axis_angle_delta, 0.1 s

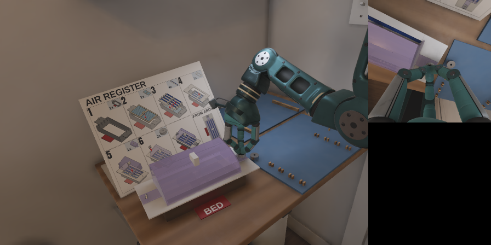R 357 96 83, 0 5 -100, -2 -100 -5, 0, tips 0 -7 152, 5 3 151, -5 3 151. Base. Camera -157 422 525, 83 -27 -49, -37 -92 -12

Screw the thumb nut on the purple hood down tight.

position: -0.2 0.0 -0.8; rotation: -0.01 0.06 -1.00 28.1; thumb: 0.0 0.7 -0.5; index: -1.0 -0.6 -0.7; middle: 0.9 -0.6 -0.7
base: 0.0 0.0 0.0
